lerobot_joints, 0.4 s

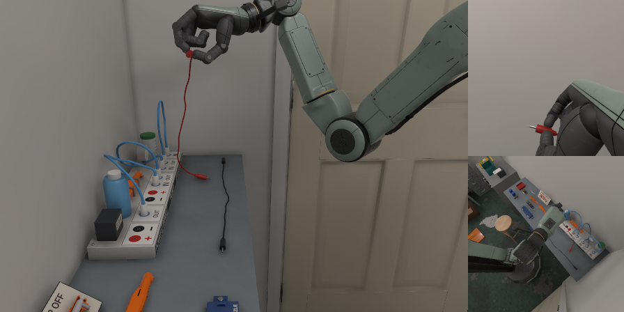R joints 10 31 117 60 -91 -3, 642 130 366, 16 65 -75, 74 43 53, 0, tips 21 44 128, 24 69 131, 8 54 76, -14 52 67. Torso joints 655. Base. Camera 106 768 467, 51 -77 -37, -84 -55 0
{"j1.pos": 10.5, "j2.pos": 31.5, "j3.pos": 117.2, "j4.pos": 59.7, "j5.pos": -91.2, "j6.pos": -2.7, "grip.pos": 0, "thumb_x.pos": 21.1, "thumb_y.pos": 43.8, "thumb_z.pos": 127.8, "index_x.pos": 24.3, "index_y.pos": 68.9, "index_z.pos": 130.6, "middle_x.pos": 8.2, "middle_y.pos": 53.9, "middle_z.pos": 76.0, "ring_x.pos": -13.7, "ring_y.pos": 52.3, "ring_z.pos": 67.0, "t1.pos": 655.1, "forward.pos": 0.0, "left.pos": 0.0, "turn_left.pos": 0.0}

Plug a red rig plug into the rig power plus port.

{"j1.pos": 1.9, "j2.pos": 26.8, "j3.pos": 123.0, "j4.pos": 51.8, "j5.pos": -91.2, "j6.pos": 1.6, "grip.pos": 0, "thumb_x.pos": 23.1, "thumb_y.pos": 55.8, "thumb_z.pos": 121.8, "index_x.pos": 26.3, "index_y.pos": 57.0, "index_z.pos": 124.7, "middle_x.pos": 8.2, "middle_y.pos": 53.9, "middle_z.pos": 75.9, "ring_x.pos": -13.7, "ring_y.pos": 52.3, "ring_z.pos": 67.0, "t1.pos": 655.1, "forward.pos": 0.0, "left.pos": 0.0, "turn_left.pos": 0.0}
